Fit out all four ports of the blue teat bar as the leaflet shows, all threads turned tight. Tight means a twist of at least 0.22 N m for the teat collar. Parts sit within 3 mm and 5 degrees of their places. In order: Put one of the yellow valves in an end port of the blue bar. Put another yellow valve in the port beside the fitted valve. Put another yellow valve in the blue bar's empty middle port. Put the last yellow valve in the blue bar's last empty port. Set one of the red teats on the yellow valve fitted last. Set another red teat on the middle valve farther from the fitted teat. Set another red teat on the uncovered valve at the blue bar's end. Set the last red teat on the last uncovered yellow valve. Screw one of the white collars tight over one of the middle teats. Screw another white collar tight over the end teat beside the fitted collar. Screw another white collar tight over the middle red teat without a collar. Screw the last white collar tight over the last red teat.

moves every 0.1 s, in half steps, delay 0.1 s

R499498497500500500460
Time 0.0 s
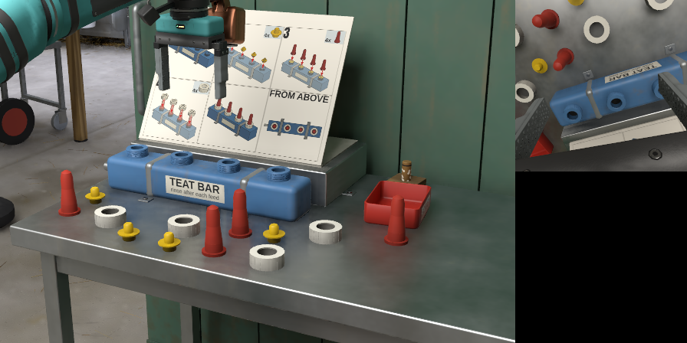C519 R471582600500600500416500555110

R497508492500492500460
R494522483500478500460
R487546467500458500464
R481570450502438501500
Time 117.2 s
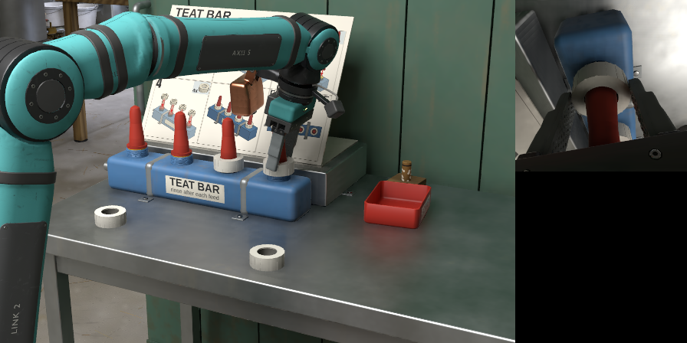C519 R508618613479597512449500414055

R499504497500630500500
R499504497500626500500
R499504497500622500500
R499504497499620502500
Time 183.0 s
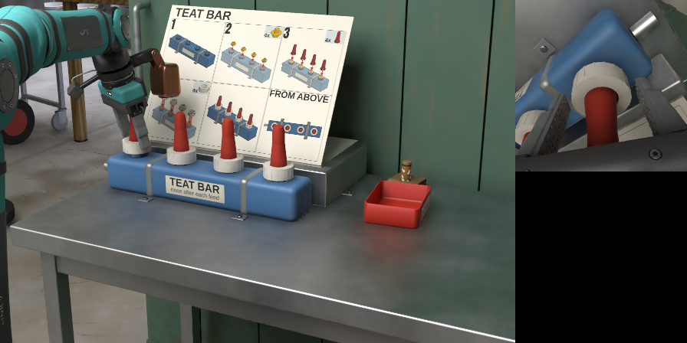C519 R439619650519597515437500578067

R501496498502384501500
R501498498502384501500
R499496497502384501500
R501496498502384501500
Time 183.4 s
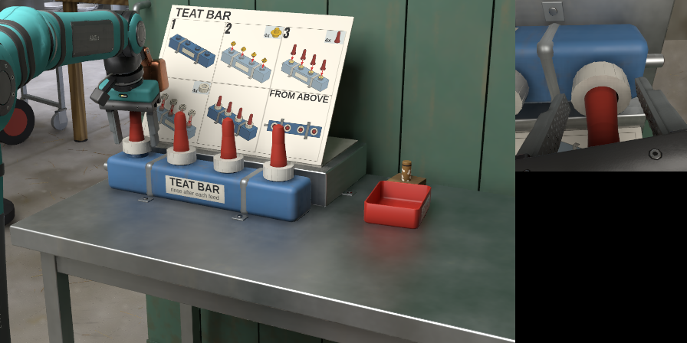C519 R439619650504597523402500517067

R501496498502384501500
R501498498500382500500
R499498497500382500500
R499498497500378500500
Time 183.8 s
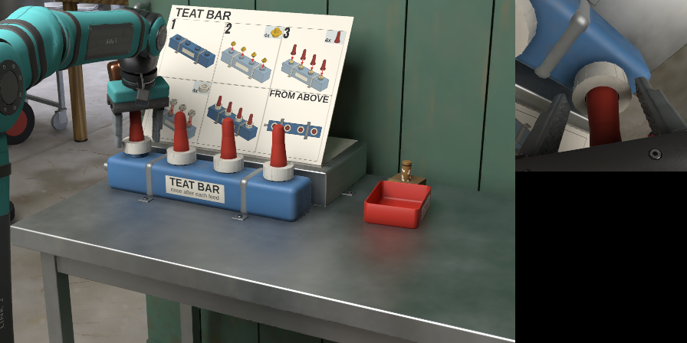C519 R439619650488597520414500448067

R499498497500374500500
R501498498499370502500
R501498498499366502500
R501498496499364502500
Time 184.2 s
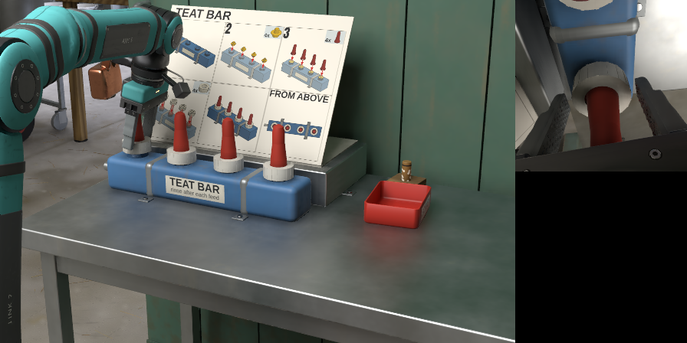C519 R439619650477597506475500403067

R501496496500360500500
R501498496498358499500
R501498498498356499500
R499498497498366499477
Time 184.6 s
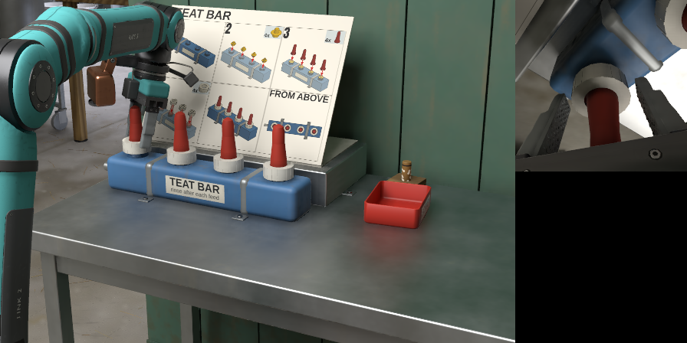C519 R439619650480597487557500418067

R499496497498408499500
R500496496500466500500
R501496496500542500500
R501498496500600500500
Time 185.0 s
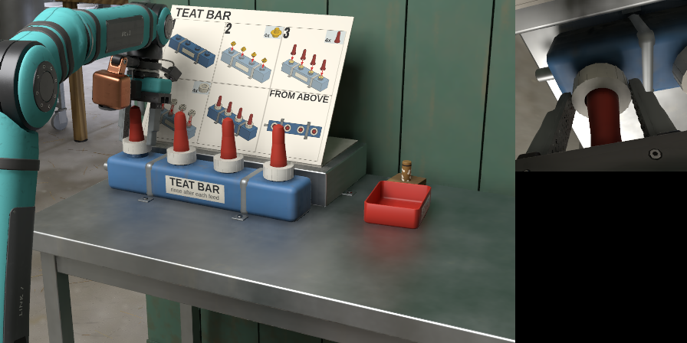C519 R439619650489597479589500454055

R501498496500634500500
R501498496500644500500
R501498498500644500500
R501498498500642500500
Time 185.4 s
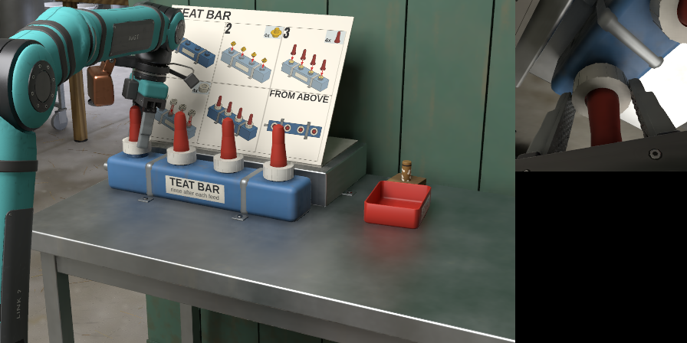C519 R439619650477597493531500405055

R501496498500638500500
R501496498500636500500
R501496498500630500500
R501496498500626500500
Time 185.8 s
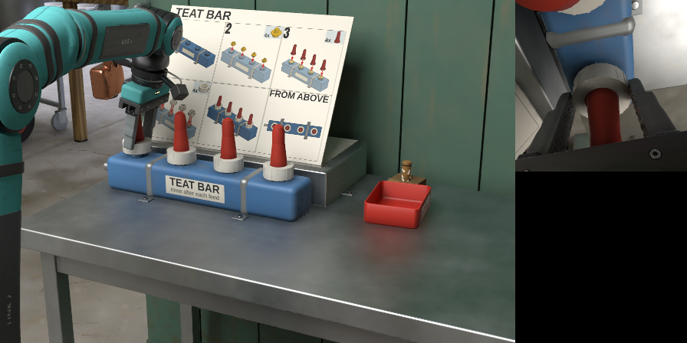C519 R439619650479597512449500414055

R501496498500622500500
R500496500502620501500
R500496500502618501500
R500496500502616501500
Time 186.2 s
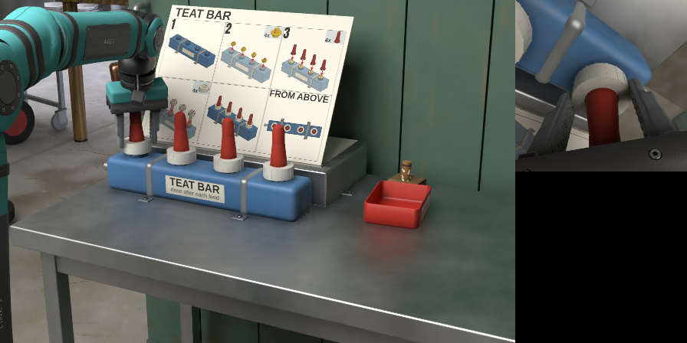C519 R439619650494597523404500471055

R500496500502616501500
R500496500502616501500
R500496500502616501500
R500496500502616501500
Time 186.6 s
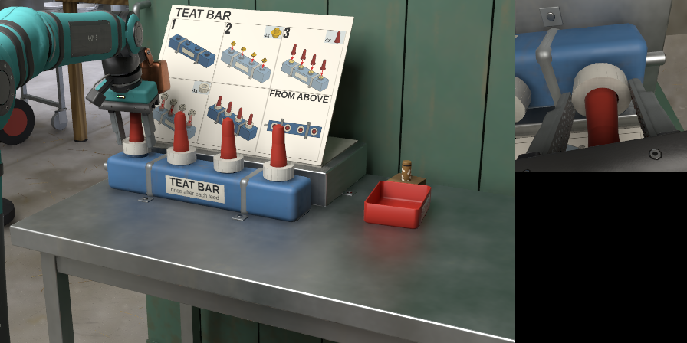C519 R439619650510597521409500541055

R502496501502616501500
R503496499502618501500
R503496499503622499500
R503496499501626498500
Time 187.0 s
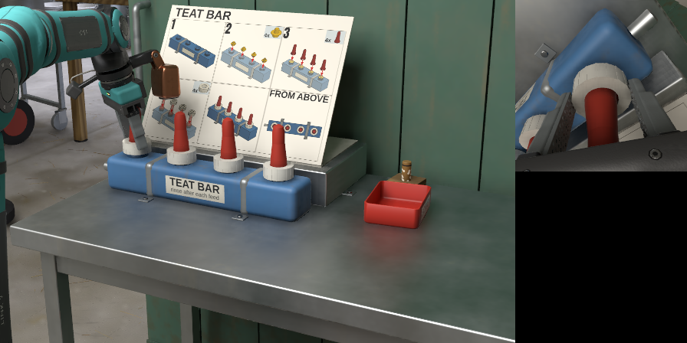C519 R439619650522597509459500591055

R503498499501630498500
R503498499501634498500
R503498499501638498500
R503498497501640498500
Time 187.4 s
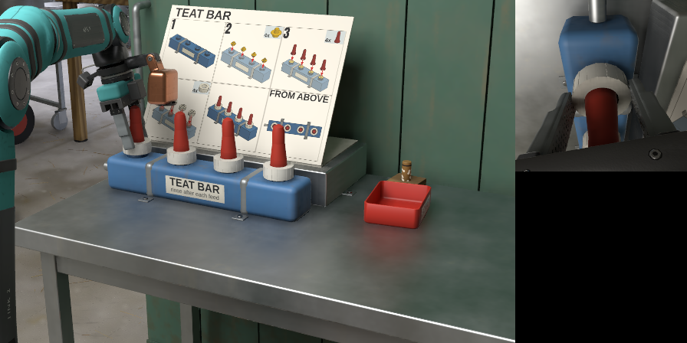C519 R439619650522597491537500593055

R503498497500642500500
R503498497500644500500
R503496497500630500500
R503496497498586499500
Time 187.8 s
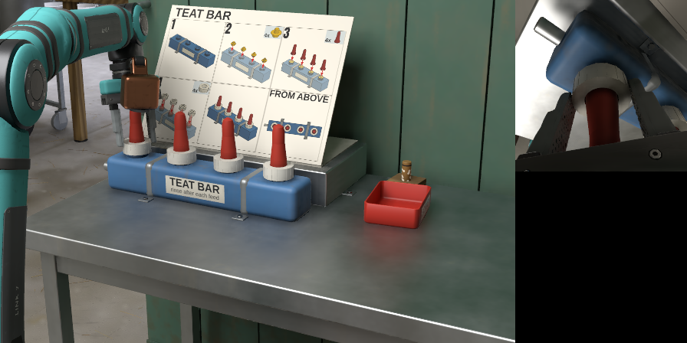C519 R439619650507597477595500531055

hold
hold
R501496496500502500500
hold
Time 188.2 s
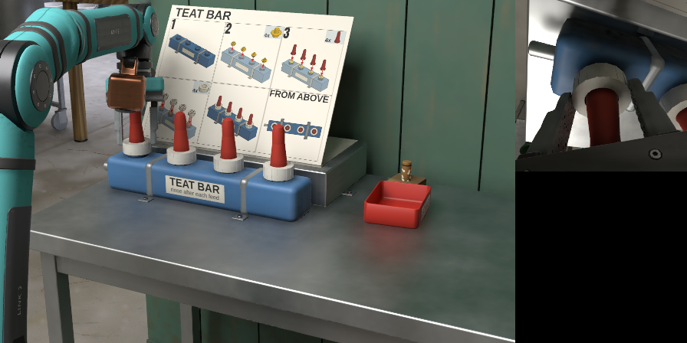C519 R439619650501597476600500505055

hold
R501496496500450500512
R501496496501400498500
R499496497501364498500
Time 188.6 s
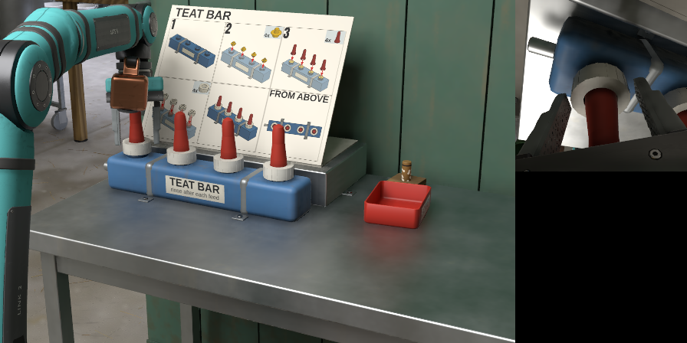C519 R439619650504597476598500519067

R499496497501358498500
R501498498500358500500
R501498496500360500500
R501496498500362500500
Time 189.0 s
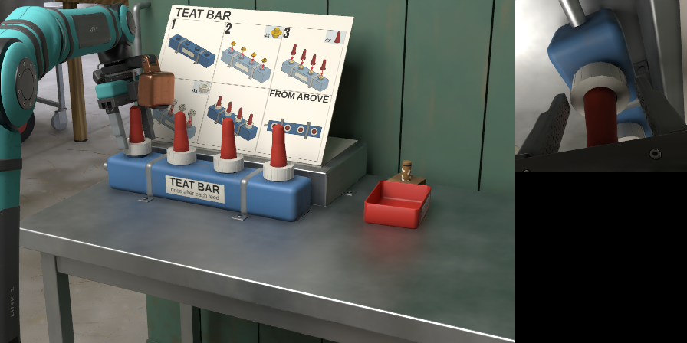C519 R439619650521597488549500587067

R499496497503366499500
R501496498503370499500
R500496496503376499500
R501496496502378501500
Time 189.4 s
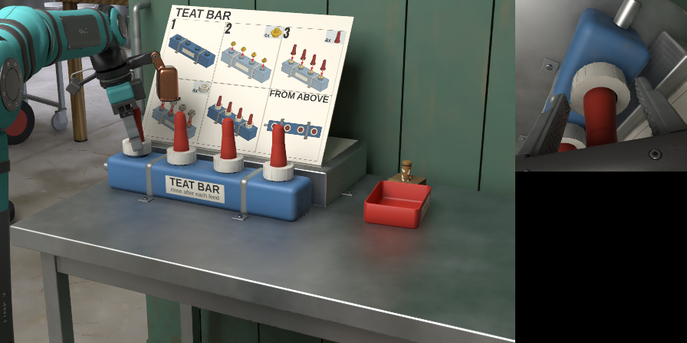C519 R439619650523597507470500595067

R501498498502382501500
R501498498502384501500
R501496498502384501500
R501496496500384500500
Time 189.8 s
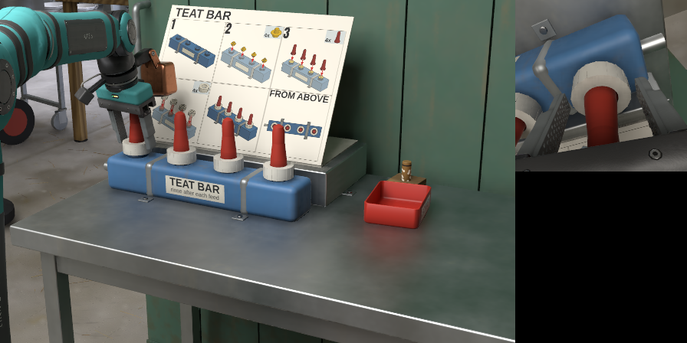C519 R439619650512597520414500551067

R501498496500384500500
R499498497502384501500
R499498497502384501500
R501496498502382501500
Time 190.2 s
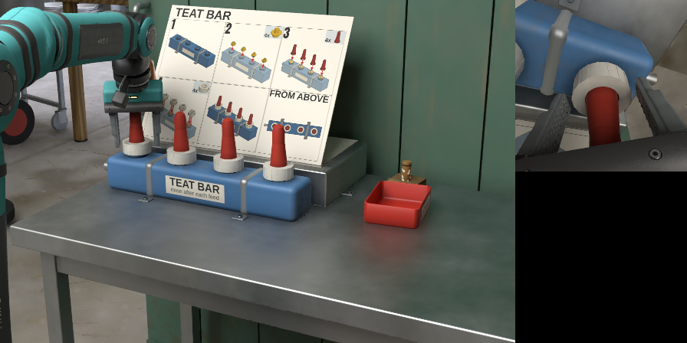C519 R439619650496597523402500482067

R501498498500382500500
R501498498500378500500
R499498497500374500500
R501496498499370502500
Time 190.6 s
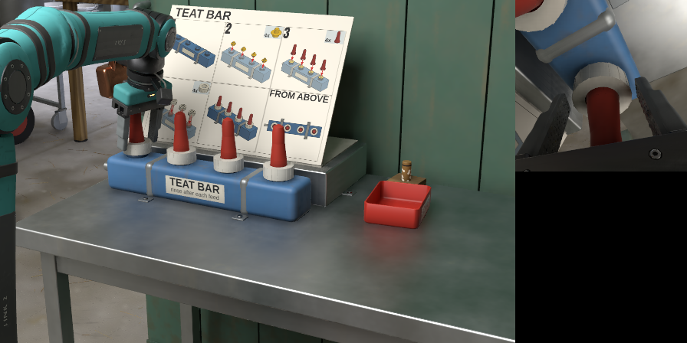C519 R439619650481597515439500420067

R501498498499366502500
R501498498499364502500
R499498497500360500500
R500496496498358499500
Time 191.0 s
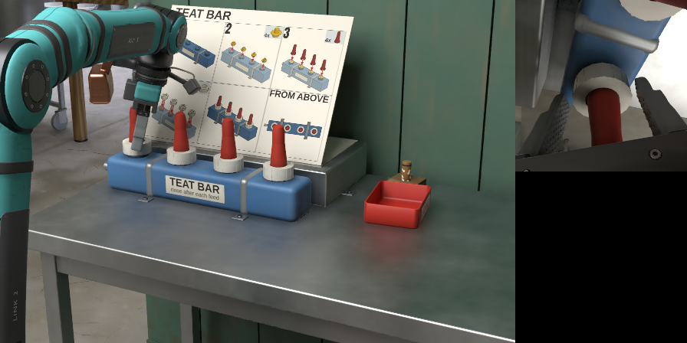C519 R439619650476597496517500401067

R500498496498356499500
R501498498498366499477
R501498498498408499500
R501496498500466500500
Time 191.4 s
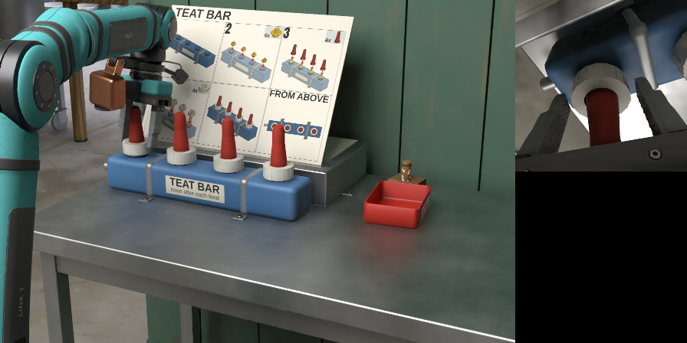C519 R439619650487597479585500447067

R500496496500542500500
R501496496500598500500
R501498496500632500500
R501498498500642500500
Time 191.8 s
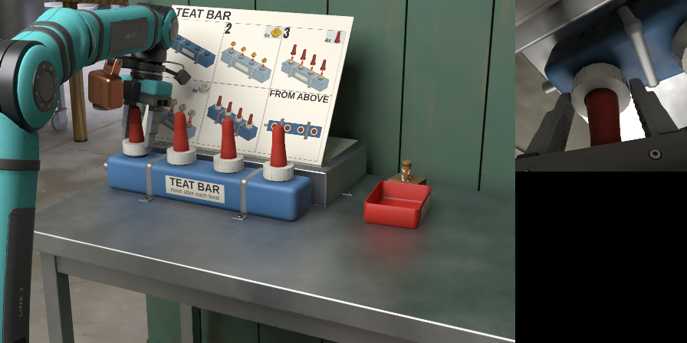C519 R439619650482597483568499427055

R501498498500642500500
R501498498500640500500
R501498498500638500500
R501498498500634500500
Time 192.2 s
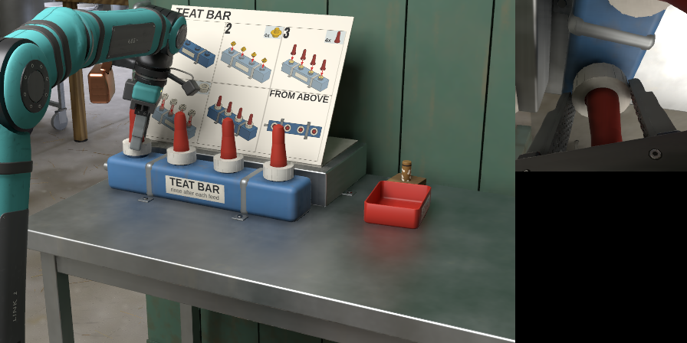C519 R439619650476597502488499401055

R501498498500630500500
R501498498500624500500
R501498498500622500500
R500498500500618500500
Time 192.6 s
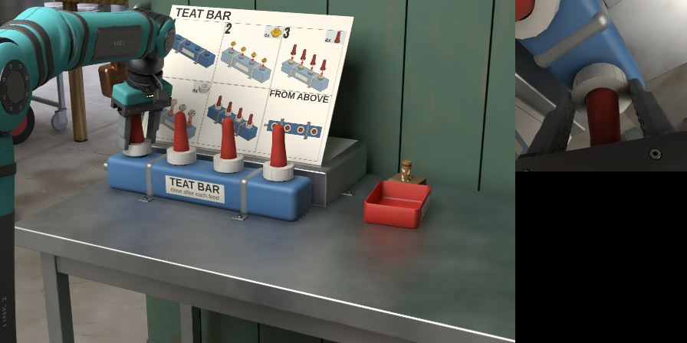C519 R439620650485597519421499439055

R500498500500616500500
R500498500500616500500
R500498500500616500500
R500498500501616498500
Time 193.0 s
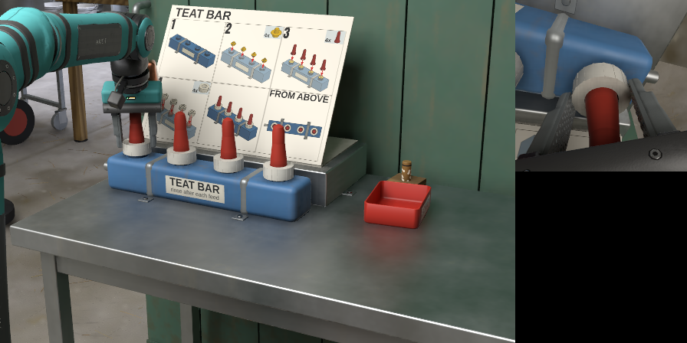C519 R439620650501597524400500506055

R502498501501616498500
R503498499501616498500
R503498499501618498500
R503498499501618498500
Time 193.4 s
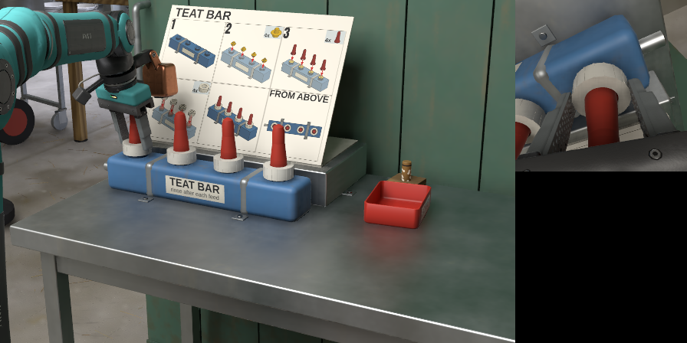C519 R439620650516597517429500570055

R503498499501622498500
R503498499501626498500
R503498499501630498500
R503498499500634500500
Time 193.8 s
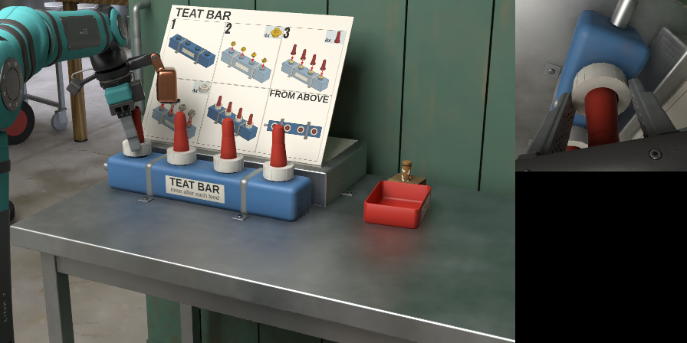C519 R439620650524597501497500600055

R503498497500638500500
R503498497500640500500
R503498497498642499500
R503498497498644499500
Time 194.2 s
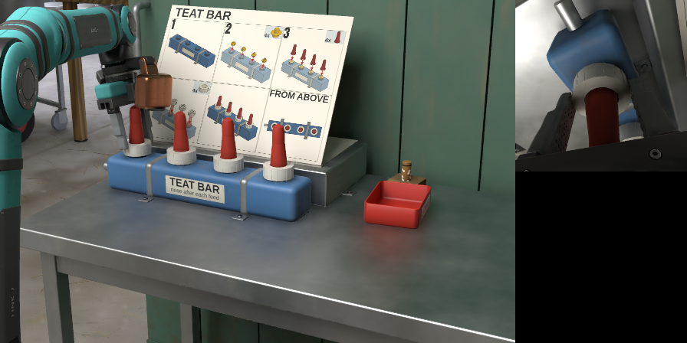C519 R439620650516597483573500569055

R503498497498630499500
R503498497498586499500
hold
hold
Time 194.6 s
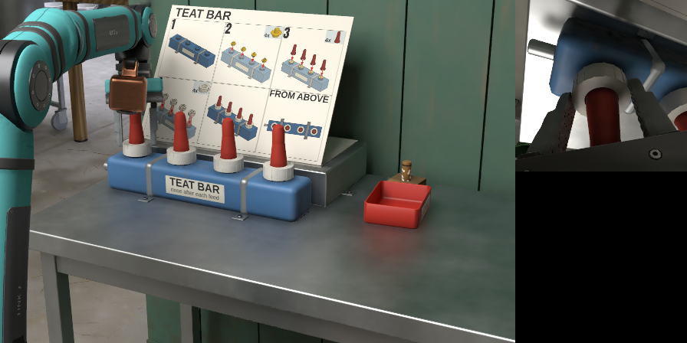C519 R439620650502597476600500506055

R501496496500502500500
hold
hold
R501496496500454500512
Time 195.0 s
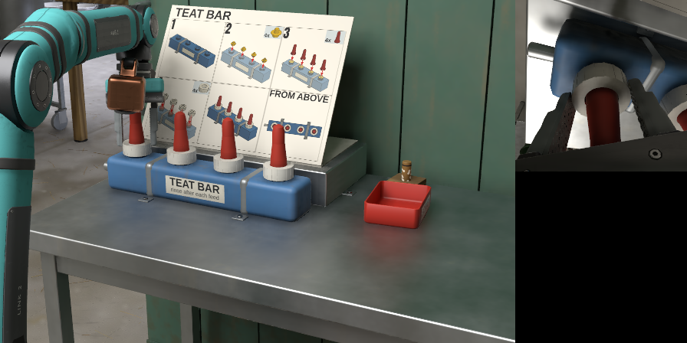C519 R439620650501597476600500504055

R501496496500408500500
R501496498500374500500
R499496497500366500500
R501498498500364500500
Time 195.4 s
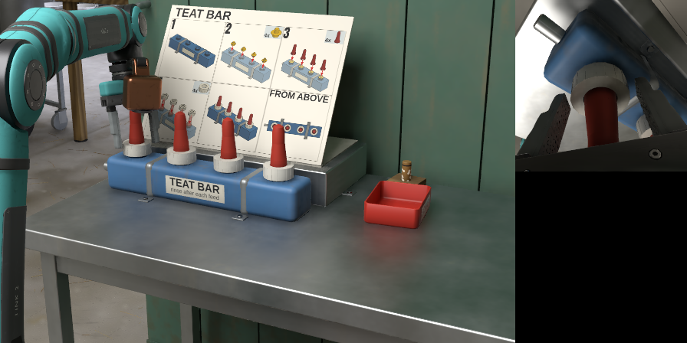C519 R439620650513597480584500555067

R500498496500364500500
R500496496501366498500
R501496498503366499500
R501496498503368499500
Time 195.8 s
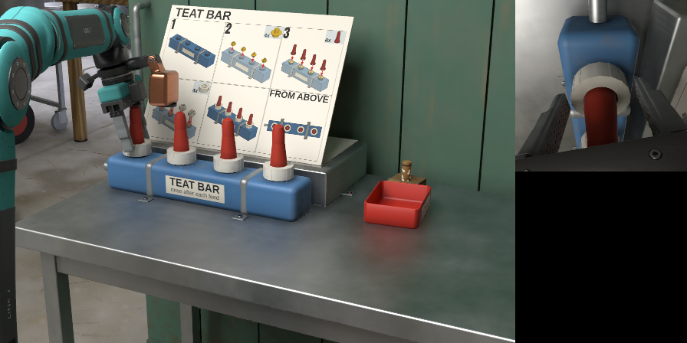C519 R439620650524597496516501599067

R501496498502370501500
R501496496502376501500
R501496496502380501500
R501498498502384501500
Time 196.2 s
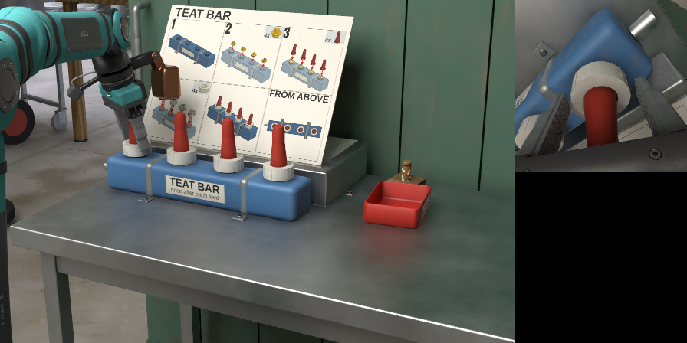C519 R439620650519597514441500581067

R501496498502386501500
R501498498502386501500
R501498498502388501500
R501496496502388501500
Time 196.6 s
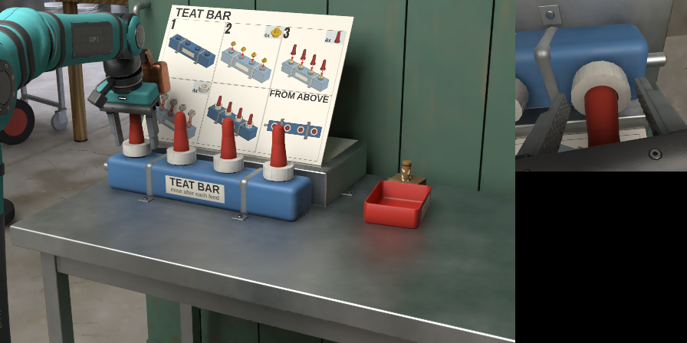C519 R439620650505597523403500523067

R500496496502386501500
R500496496500384500500
R499498497500382500500
R500498500500378500500
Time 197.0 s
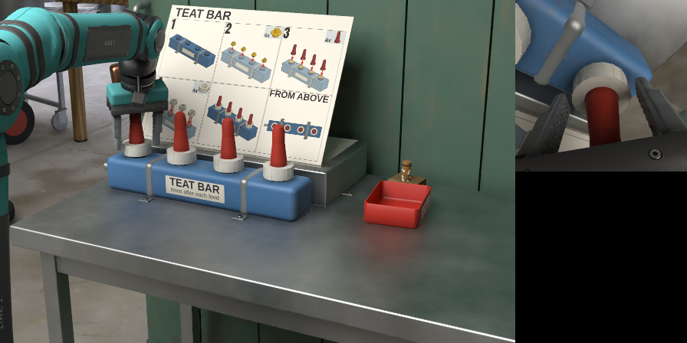C519 R439620650489597521411500455067

R501498498502394501477
R501498498502432501500
R501496496500490500500
R501496498500554500500
